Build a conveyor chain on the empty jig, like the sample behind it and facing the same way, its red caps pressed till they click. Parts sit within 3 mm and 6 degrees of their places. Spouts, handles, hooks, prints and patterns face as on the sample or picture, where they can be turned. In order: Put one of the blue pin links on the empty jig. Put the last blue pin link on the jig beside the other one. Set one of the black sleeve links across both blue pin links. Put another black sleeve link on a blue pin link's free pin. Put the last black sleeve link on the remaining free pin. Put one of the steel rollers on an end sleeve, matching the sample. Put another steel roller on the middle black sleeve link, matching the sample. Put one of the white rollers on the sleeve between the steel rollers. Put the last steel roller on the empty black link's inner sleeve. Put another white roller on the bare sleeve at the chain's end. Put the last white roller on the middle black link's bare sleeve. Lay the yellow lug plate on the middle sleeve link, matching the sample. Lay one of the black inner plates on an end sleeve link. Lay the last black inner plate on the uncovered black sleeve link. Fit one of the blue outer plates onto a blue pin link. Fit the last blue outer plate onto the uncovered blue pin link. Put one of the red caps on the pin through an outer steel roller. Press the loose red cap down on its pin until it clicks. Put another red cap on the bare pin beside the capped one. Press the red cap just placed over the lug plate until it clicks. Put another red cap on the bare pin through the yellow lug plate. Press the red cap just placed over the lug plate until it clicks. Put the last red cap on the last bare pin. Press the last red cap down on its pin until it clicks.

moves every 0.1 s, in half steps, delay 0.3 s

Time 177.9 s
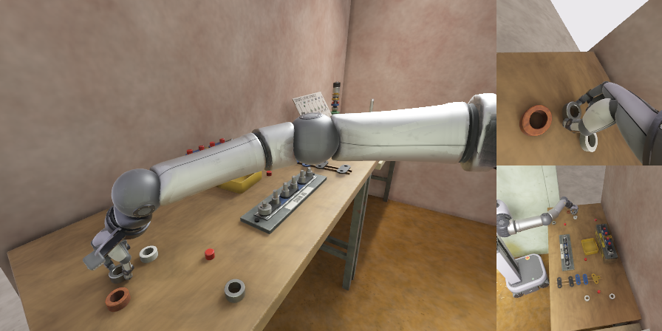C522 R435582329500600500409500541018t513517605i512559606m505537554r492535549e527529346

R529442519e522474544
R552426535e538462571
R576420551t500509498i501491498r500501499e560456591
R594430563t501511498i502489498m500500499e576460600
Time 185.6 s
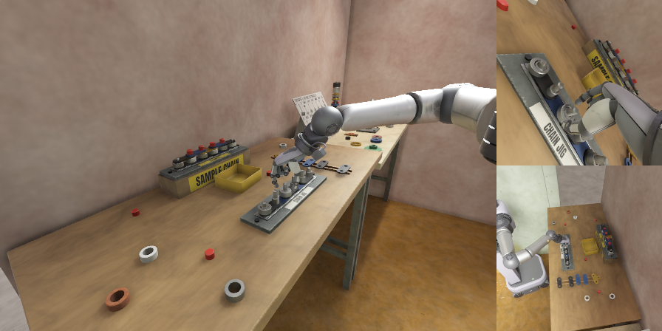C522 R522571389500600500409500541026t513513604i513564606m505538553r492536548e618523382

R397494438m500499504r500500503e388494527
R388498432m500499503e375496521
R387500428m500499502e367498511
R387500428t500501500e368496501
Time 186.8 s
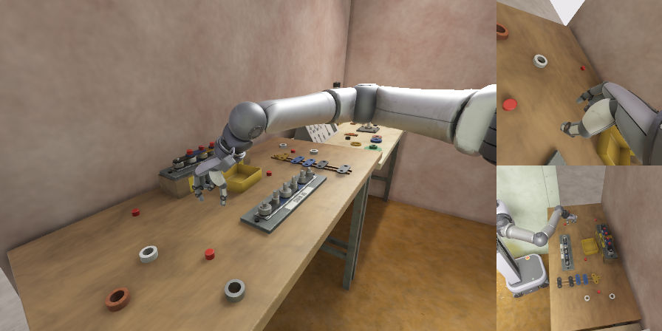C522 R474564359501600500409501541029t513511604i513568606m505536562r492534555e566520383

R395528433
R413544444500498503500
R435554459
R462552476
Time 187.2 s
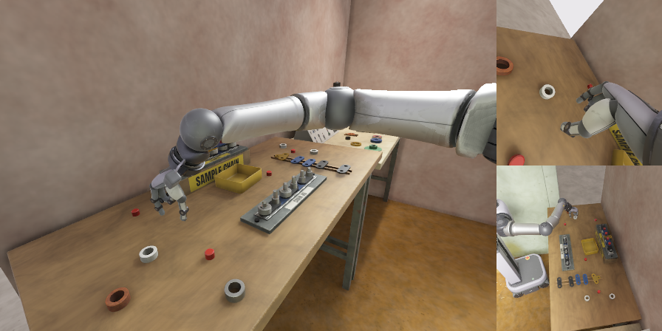C522 R455565348501600500409501541029t513511604i513568606m505536562r492534555e547520372

R483540489
R494524497
R499512499e499512499
hold
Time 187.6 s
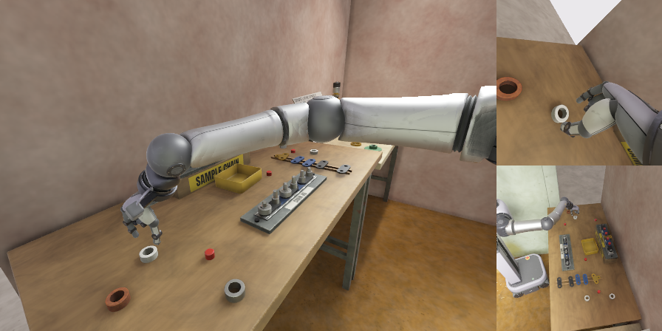C522 R445573341500600500409500541029t513511604i513568606m505536562r492534555e536523361

hold
hold
hold
hold
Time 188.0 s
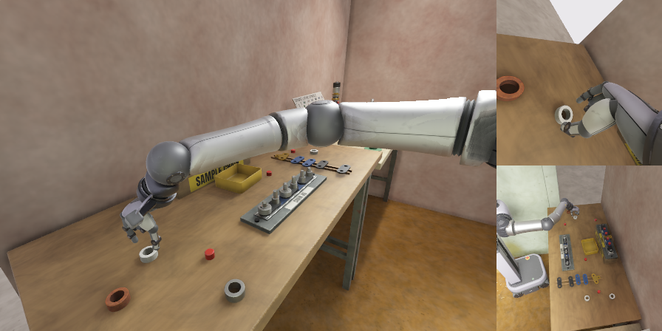C522 R444575341500600500409500541029t513511604i513568606m505536562r492534555e536525360

hold
hold
R503502500
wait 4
R500506500
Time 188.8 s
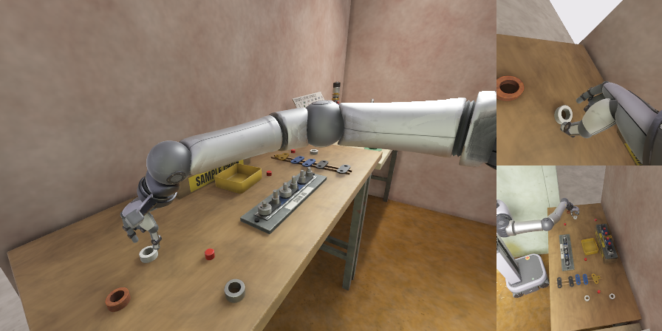C522 R444575341500600500409500540029t513511604i513568606m505536562r492534555e536525361

R500510500
R501518499
R501524499
R501528499
R501528499
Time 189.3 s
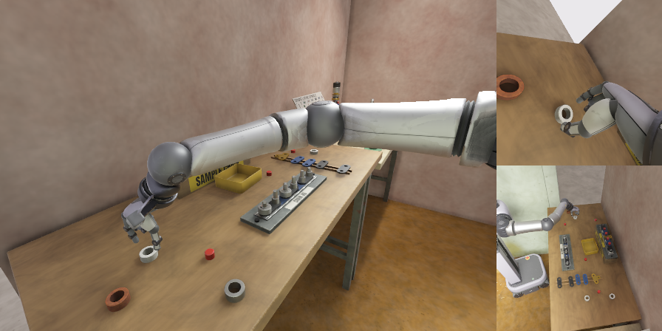C522 R444576341500600500409500541029t513511604i513568606m505536562r492534555e536526361

R501524499
R501518499t500504500i500496500
R500512500t500505500i500495500
R500508500t500505500
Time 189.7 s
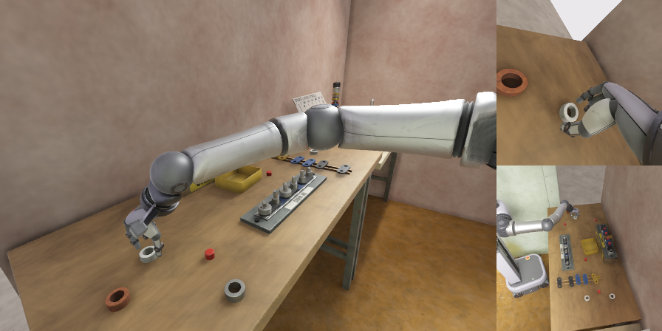C522 R444580341500600500409500541029t513511604i513568606m505536562r492534555e536527360

Rt500504500i500494500
Rt500504500i500494500
Rt500504500i500494500
Rt500501500i500499500
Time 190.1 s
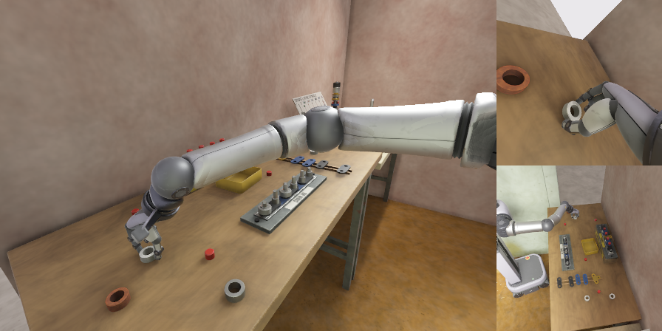C522 R444582341500600500409500540022t513515604i513564606m505536562r492534555e536528360

Rt500505499i500494499
Rt500510498i501489497m500500498r500500498
Rt501514497i502485496m500500497
Rr500500497
R501498499t501515496i502485496m500500497
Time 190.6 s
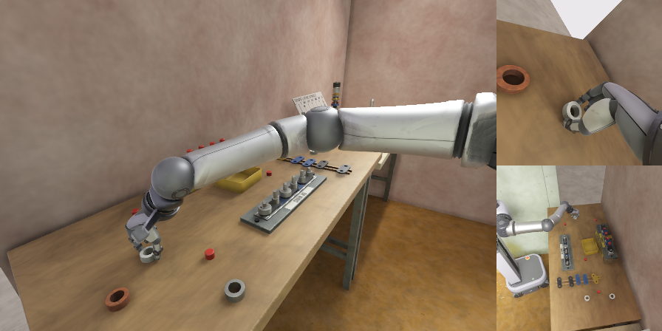C522 R444582341500600500409500540018t513517604i512560606m505536562r492534555e536528360

R501490499r500500498
R509474502t501515497m500500497r500500498
R519454509
R539434520m500500497r500500498e536468541
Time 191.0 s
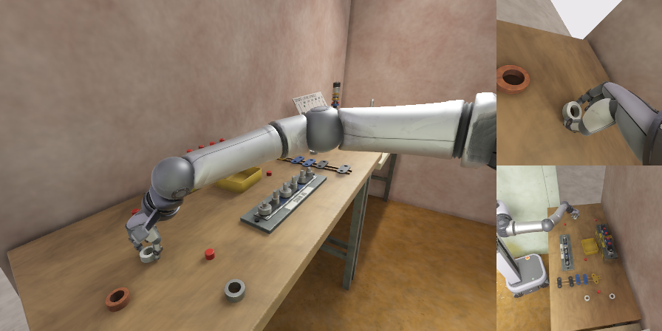C522 R444582341500600500409500540017t513518604i513559605m505537558r492534552e536528360

R562422533e553468557
R587424545m500500498r500501498
R601436553
R611456556
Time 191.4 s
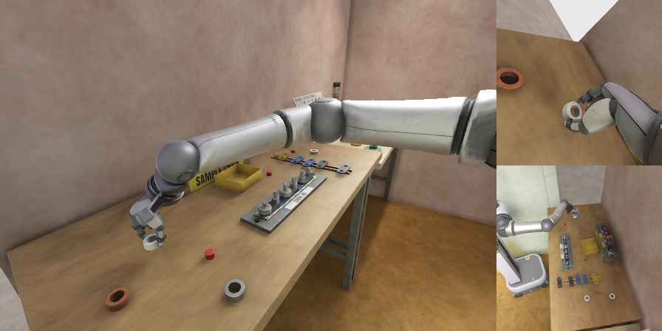C522 R448574343500600500409500541017t513518604i513559605m505537555r492534550e538525363

R614476559m500501499r500501499
R616490561500502497500e611496556
R616498561e618502549
R616500558e620510541
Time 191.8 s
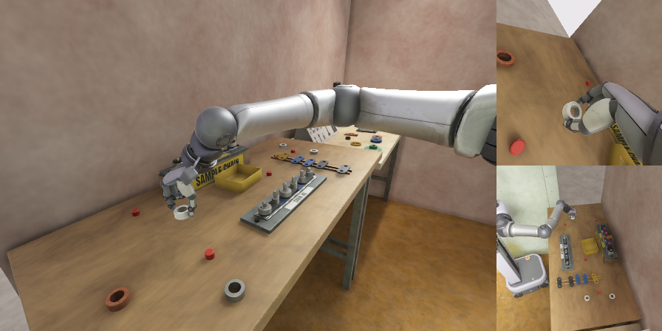C522 R465564352499600500409499540017t513518604i513559605m505537554r492535548e552520376

R616502558
R616502558
R614502559
R611502556
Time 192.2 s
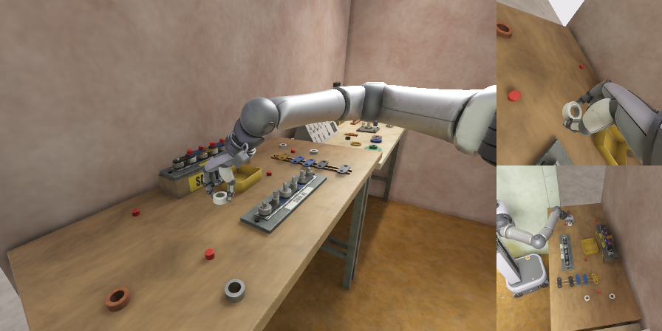C522 R484563362500600500409500541017t513518604i513559605m505538553r492536547e571520385

R605502554
R591504546
R568504536
R545510522
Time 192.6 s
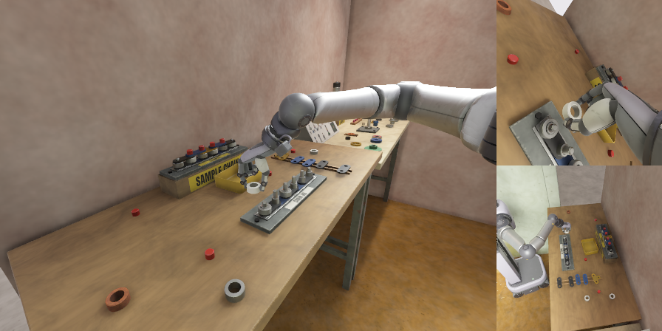C522 R503563372500600500409500541017t513518604i513559605m505538553r492536547e593521388

R523516510
R510518504
hold
hold
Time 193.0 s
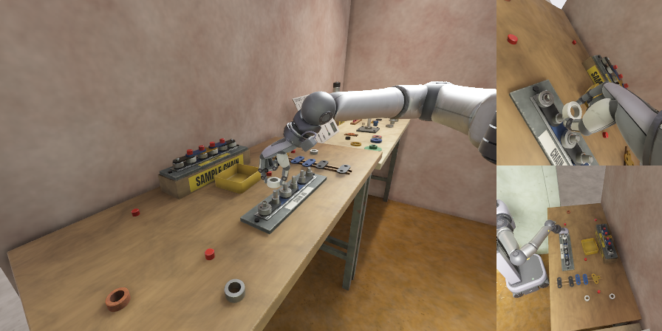C522 R514563378500600500409500541017t513518604i513559605m505538553r492536547e608522386

hold
hold
hold
hold
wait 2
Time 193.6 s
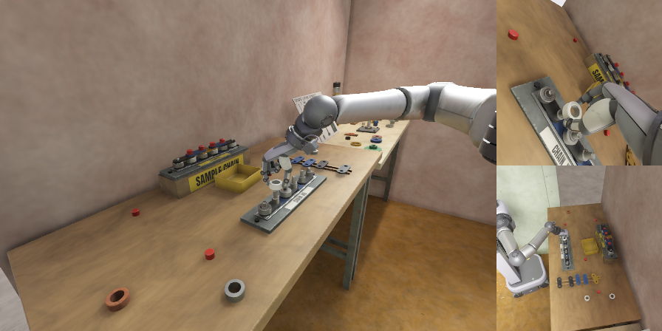C522 R514565379500600500409500541017t513518604i513559605m505538553r492536547e610522385

hold
R497500497
hold
hold
R499502499
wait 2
R500504500
R499506501
R500510503
R499512501
R500514500
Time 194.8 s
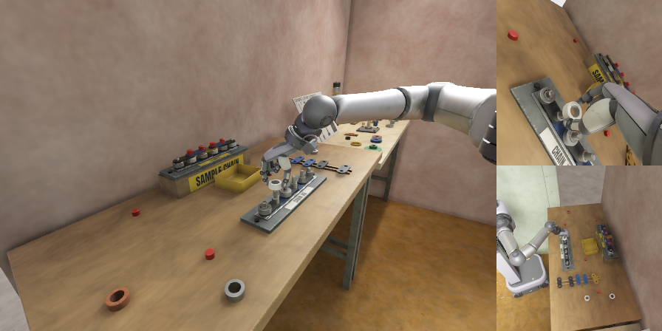C522 R514565379500600500409500541017t513518604i513559605m505538553r492536547e609522385

R500514500
R500514500
R499514499
R500516497
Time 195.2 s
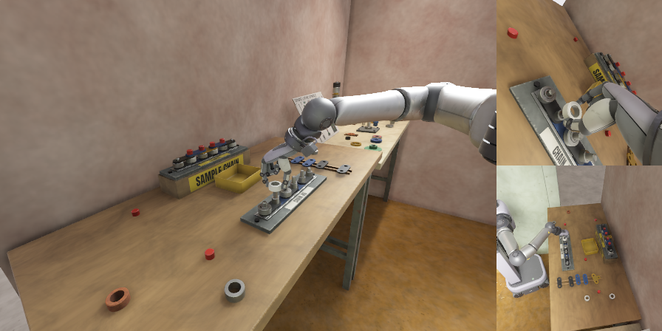C522 R514567379500600500409500541017t513518604i513559605m505538553r492536547e609522385

R500516497
R500516497
R500514500
R500514500
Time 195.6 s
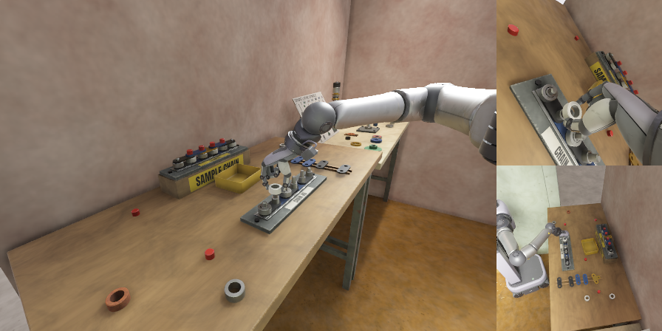C522 R514569379500600500409500541017t513518604i513559605m505538553r492536547e609522385

R499514499
R499516499
R499516499
R501516499
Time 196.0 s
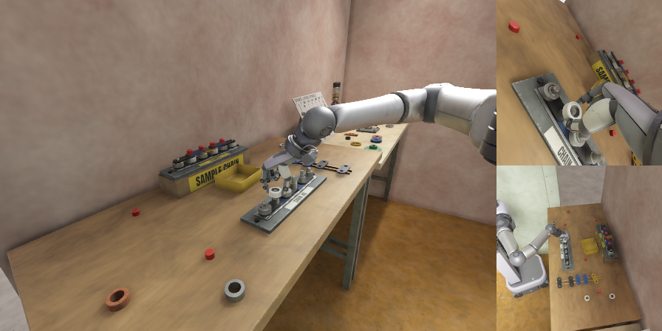C522 R514571379500600500409500541017t513518604i513559605m505538553r492536547e609523385

R501516499
R500514497
R499514499
R499514499
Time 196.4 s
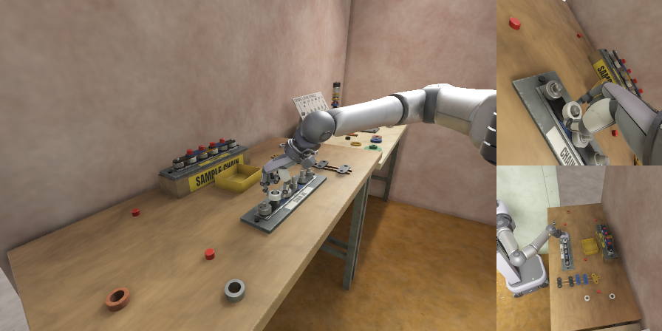C522 R514573379500600500409500541017t513518604i513559605m505538553r492536547e609523385

R499514499
R500512500
hold
R501506499
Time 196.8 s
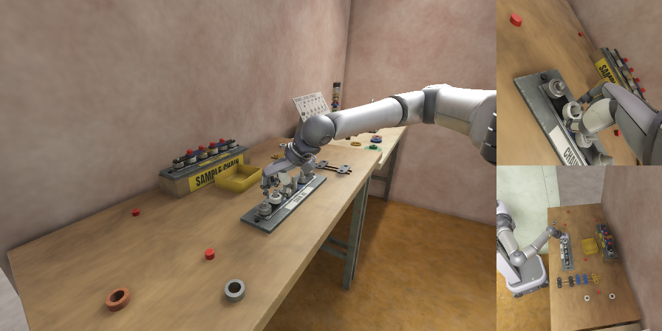C522 R514576379500600500409500541017t513518604i513559605m505538553r492536547e609523385

hold
hold
hold
R499502499t500511498i501489498
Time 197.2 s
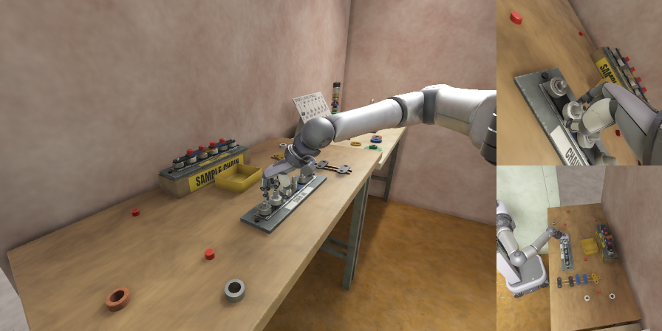C522 R514577379500600500409500541017t513518604i513559605m505538553r492536547e609523386

Rt500504499i500496499
R499500499t500499500i500501500
R500498500t500498500i500502500
R500488500t500497500i500503500
R499474499t501500500i501500500
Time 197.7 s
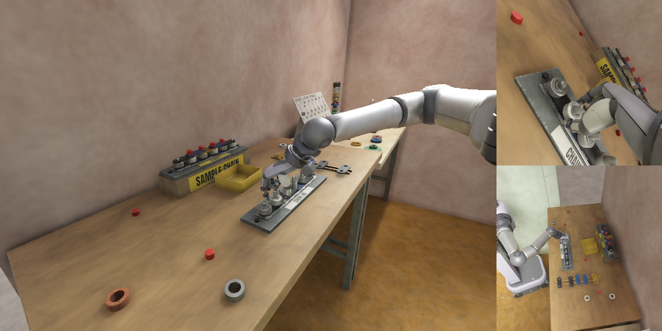C522 R514577379500600500409500541018t512517604i512559605m505538553r492536547e609523386

R498456493t500495500i500505500m500500501r500500501
R495446485t500495500i500506500m500499504r500499504
R486456462i500506500m500500505r500498505
R475472439m500500505r500498505
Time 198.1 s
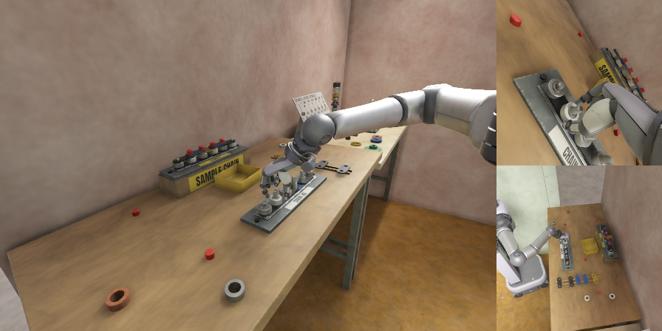C522 R514574379500600500409500541022t513515604i512562605m505538553r492536547e609523385

R462488411m500500505r500499504
R456496394e413500515
R453502383m500500503
R453502380r500500501
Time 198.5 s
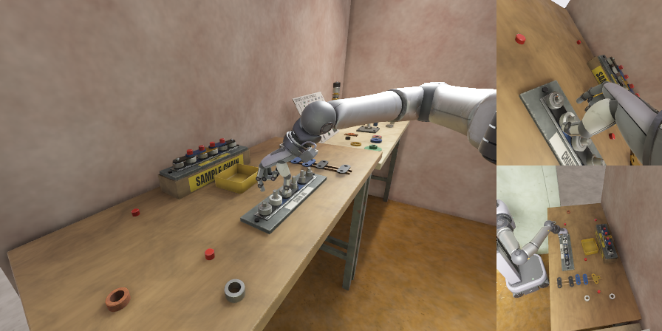C522 R512567373500600500409500541029t512511604i512568605m505537559r492533553e606522386

R451502379m500500501
R451502379
R451502379e370496475
R453504380e370502464
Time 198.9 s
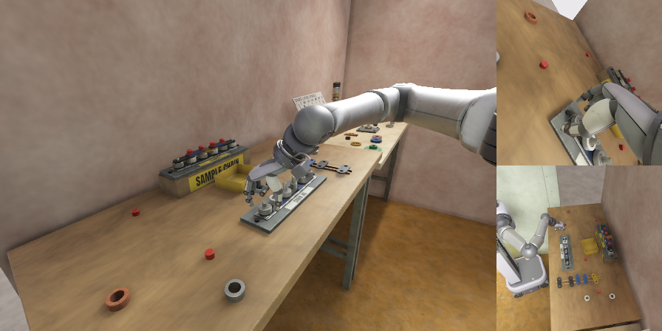C522 R504567354501600500409500541029t512510604i512568605m505537562r492533555e590522388

R453508383
R456516389
R464530407
R475542430
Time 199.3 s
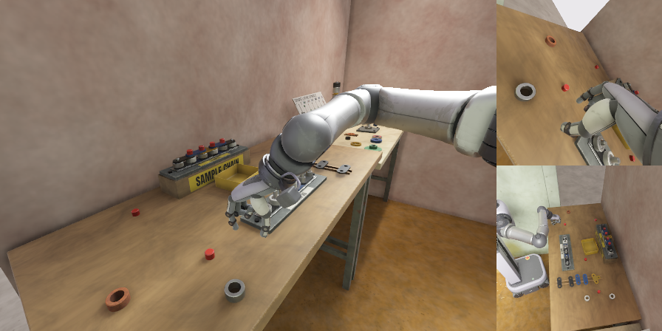C522 R496567334501600500409500541029t513510604i512568605m505537562r492533555e569521384

R486544460
R494536480
R498522493
hold
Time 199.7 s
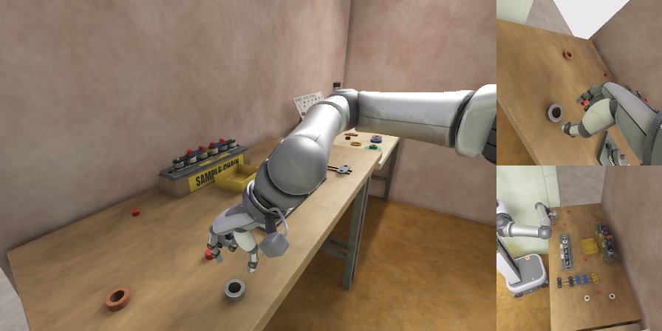C522 R490572319501600500409500541029t513510604i512568605m505537562r492533555e552522376

hold
hold
hold
hold
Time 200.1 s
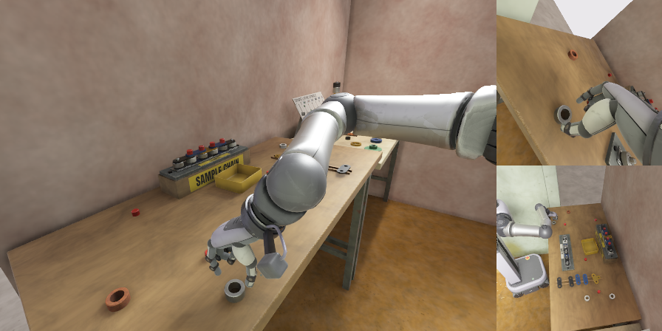C522 R490575318500600500409500541029t513510604i512568605m505537562r492533555e549524374

hold
R499506499
R500512497
R500520497e499512499
R503524497e501518501
R503528497
R501528499
R501524499
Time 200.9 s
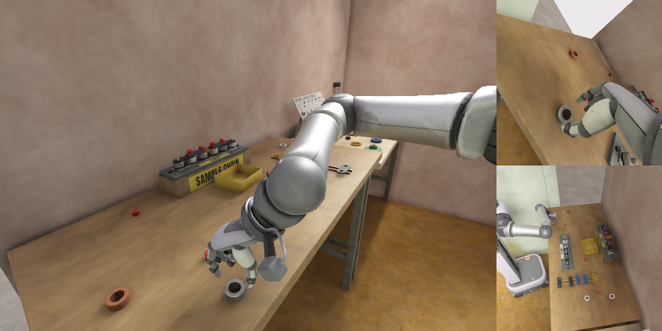C522 R490576318500600500409500541029t513510604i512568605m505537562r492533555e549525374

R500518500t500504500i500496500
R500512500t500505500i500495500
R499508499t500505500i500495500
Rt500504500i500495500
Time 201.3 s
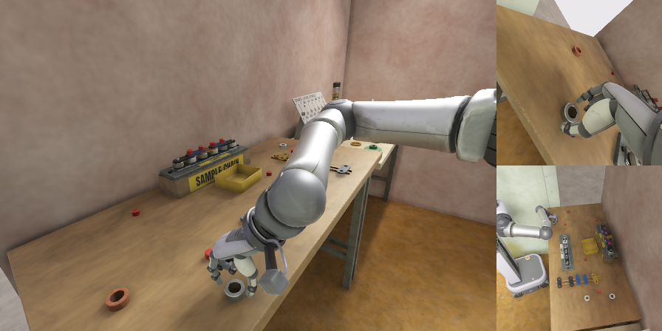C522 R490581317500600500409500541029t513510604i512568605m505537562r492533555e549527374

Rt500504500i500495500
Rt500504500i500495500
Rt500499500i500497500
Rt500505499i500495499
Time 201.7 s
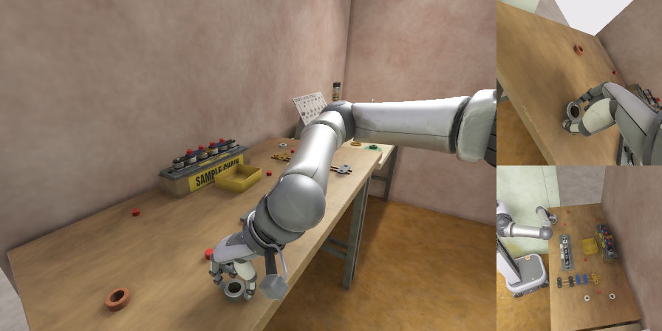C522 R490582317500600500409500541022t513515604i513563605m505537562r492533555e549528373

Rt501510498i502489497m500500497r500500498
Rt501515497i502486496
Rr500500497
R501498499t501513497i501489497m500500497
R501492499t501509499i501493499r500500498
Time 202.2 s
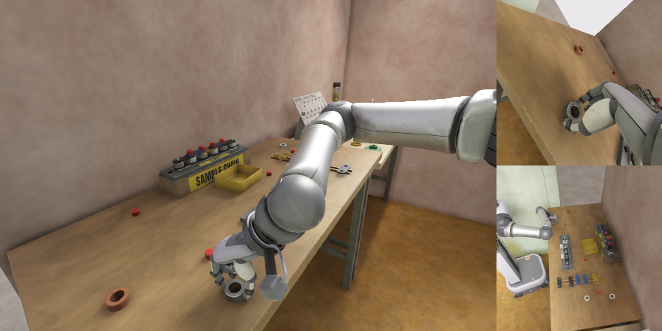C522 R490582317500600500409500541019t513517604i513559605m505537562r492533555e549528373

R501476499t500507499i500495499m500500497r500500498
R500456500m500500497r500500498
R500438500r500501498
R500424500t501506499i501493499e503466506
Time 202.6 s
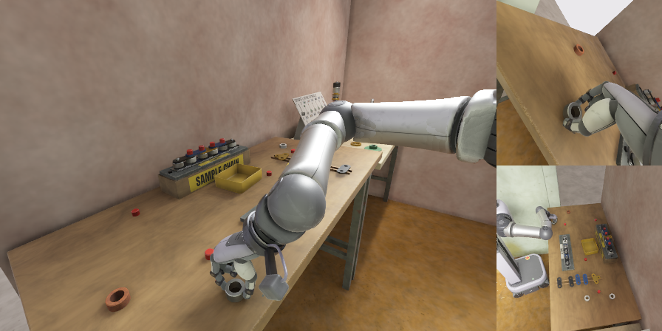C522 R490582317500600500409500541018t513517604i513559605m505537558r492533552e549528373

R501424499t501507499i501492499
R501432499t501509498i501491498m500501499r500501499
R501450499t501510498i502490498
R500470500t501512498i502488497m500501498r500501498
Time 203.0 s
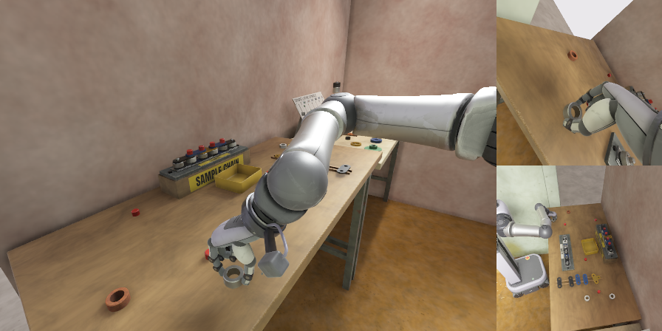C522 R490573317500600500409500541018t512517604i512560605m505537555r492534550e549523374

R500486500t501513498i502487497
Rt501515497i501486496
Rr499501499
hold
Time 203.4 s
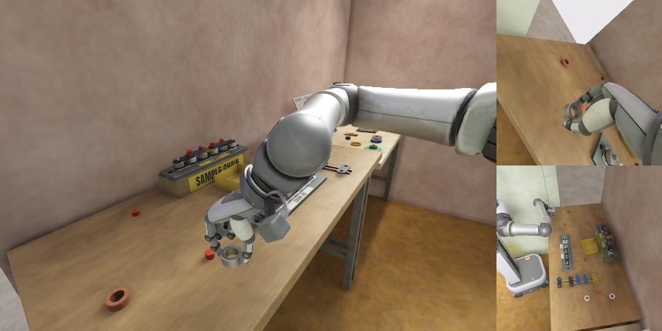C522 R490563317500600500409500541018t513517604i513559605m505538554r492535548e550519374

hold
B500497500
B500490500
B499480500
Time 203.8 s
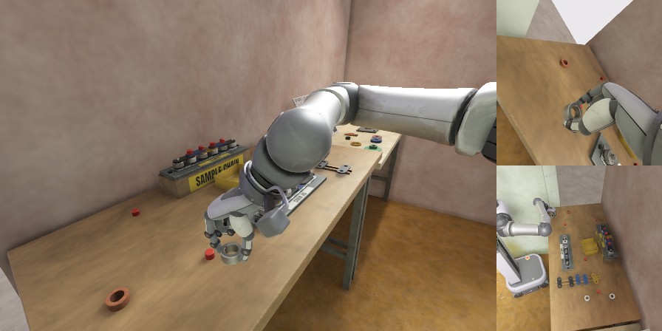C522 R490562317500600500409500541018t513518605i512559605m505538553r491536547e550518374

B497469500
B496459500
B496451500
B496444500
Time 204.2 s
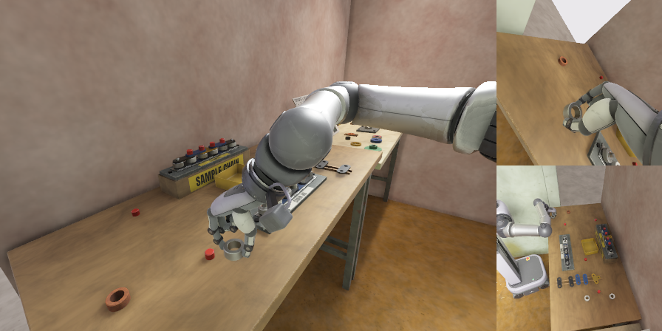C522 R492562321501600500409500541018t513518605i512559605m505538553r491536547e552518378

B495439500
B495435500
B495433500
B495433500
